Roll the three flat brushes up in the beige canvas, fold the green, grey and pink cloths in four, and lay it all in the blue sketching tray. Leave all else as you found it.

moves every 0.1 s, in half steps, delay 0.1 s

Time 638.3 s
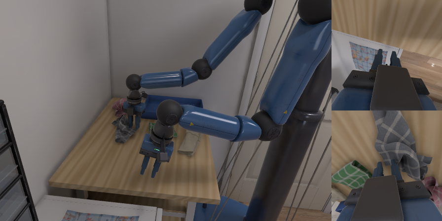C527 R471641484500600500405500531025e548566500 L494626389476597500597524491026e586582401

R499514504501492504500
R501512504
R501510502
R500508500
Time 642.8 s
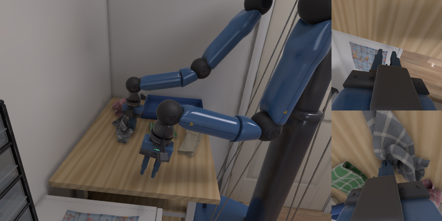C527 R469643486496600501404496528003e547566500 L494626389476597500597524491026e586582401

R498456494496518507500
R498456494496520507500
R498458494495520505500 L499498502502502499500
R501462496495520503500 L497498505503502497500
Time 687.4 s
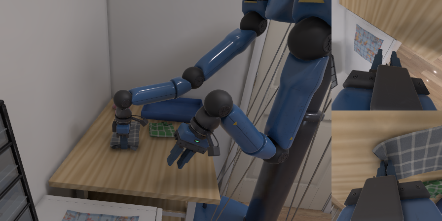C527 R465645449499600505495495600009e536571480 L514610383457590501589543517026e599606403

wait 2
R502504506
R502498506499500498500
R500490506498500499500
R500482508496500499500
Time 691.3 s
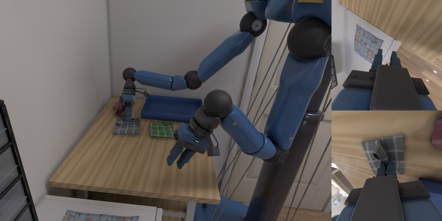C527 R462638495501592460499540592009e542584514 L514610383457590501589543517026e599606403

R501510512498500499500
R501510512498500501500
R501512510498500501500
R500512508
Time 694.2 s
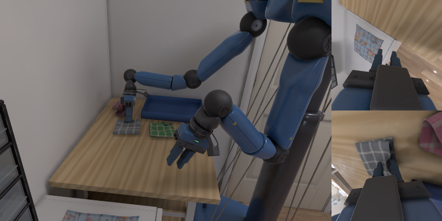C527 R462641501501591460499541591025e542584517 L514610383457590501589543517026e599606403

R501494520510500499500
R500488523512500499500
R500482525515500500500
R500472525518500499500
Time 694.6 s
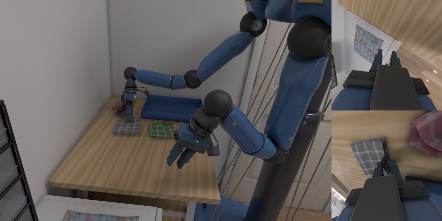C527 R463639505501594466499534594025e542584517 L514610383457590501589543517026e599606403

R500466523518500499500
R499454521519500501500
R501442520521500501500
R500440516518500499500
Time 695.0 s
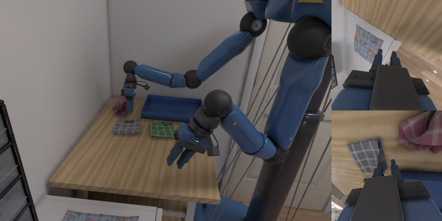C527 R462632511500598480499520598025e541584516 L514610383457590501589543517026e599606403

R501446510514500498500
R500462506510500499500
hold
R501498502
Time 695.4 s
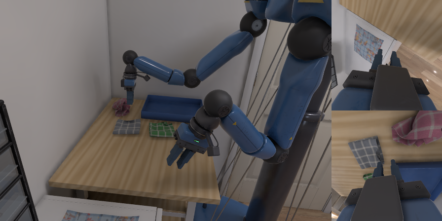C527 R462620513500600491499509600025e539582514 L514610383457590501589543517026e599606403

hold
hold
R501498504503494503500
R500496506504488507500
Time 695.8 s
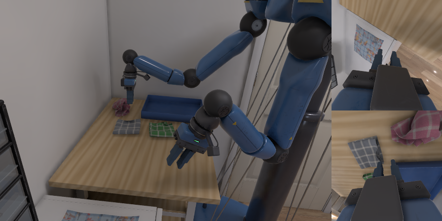C527 R462620514500600491499509600025e539582514 L514610383457590501589543517026e599606403

R500496508505486511500
R501496512507482513500
R500496515508478514500
R498496517508478516500
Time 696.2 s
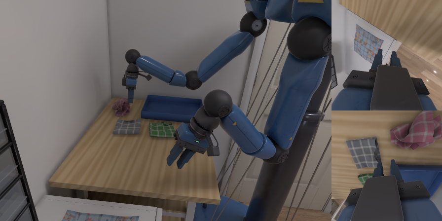C527 R462619516494600495488504599025e542585514 L514610383457590501589543517026e599606403

R499494519511476518500
R500494516511474520500
R498494517512472522500
R499496519512470522500
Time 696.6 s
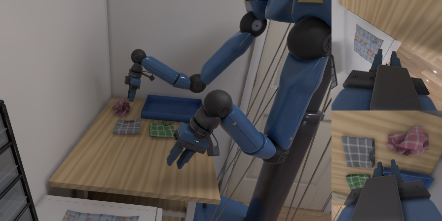C527 R462618519480598500469494595025e548589514 L514610383457590501589543517026e599606403

R499496519511470520500
R497494519511472520500
R496494518509474520500
R498496517509474520500
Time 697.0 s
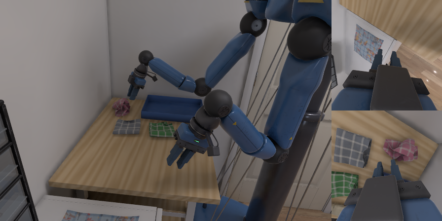C527 R461617523465594502451479585025e555594515 L514610383457590501589543517026e599606403

R498496515511474518500
R498496515511476518500
R496498516512480515500
R496500518516482514500
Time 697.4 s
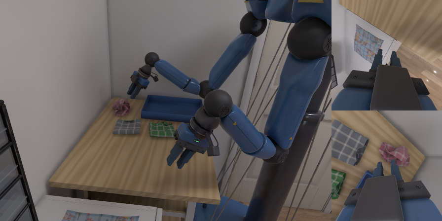C527 R461616527451587501440465572025e562597516 L514610383457590501589543517026e599606403

R496500518520482513500
R499506519520482513500
R497506519521482515500
R497506519521480515500
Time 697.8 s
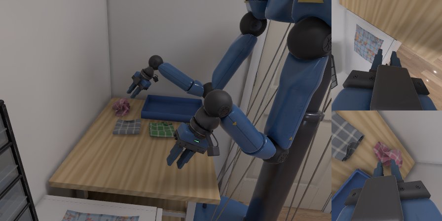C527 R460617531442581505435450557025e567599516 L514610383457590501589543517026e599606403

R497506519521480515500
R497510519521482515500
R497510519521482515500
R496510518521482515500
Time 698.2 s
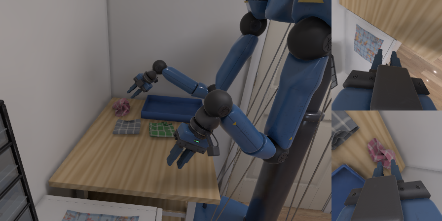C527 R459619535432573508435435538025e573602516 L514610383457590501589543517026e599606403

R498510517518482514500
R498510517518484514500
R498510515518484512500
R497510513515486510500
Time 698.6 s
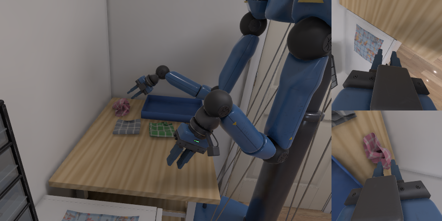C527 R458621539423564508438423519025e579603516 L514610383457590501589543517026e599606403

R497508513513488511500
R499508511513488509500
R500506508510490508500
R500506506508492506500
